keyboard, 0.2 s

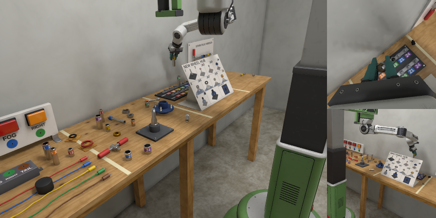R 57 319 1686, -19 82 55, 94 0 33, 23. Base. Camera 567, -2 40 92, 100 5 0

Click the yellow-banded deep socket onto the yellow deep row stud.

> d1 f39 x23
